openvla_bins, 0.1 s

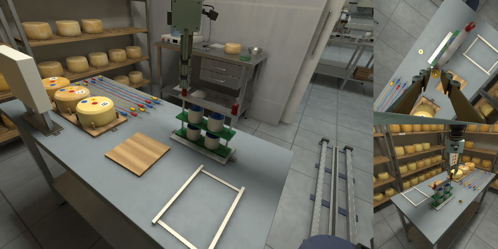R -6 -161 666, -6 82 57, -10 56 -82, 37. Base. Camera 496, 6 -82 -56

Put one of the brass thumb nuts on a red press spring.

128 128 128 128 128 128 57 128 128 128
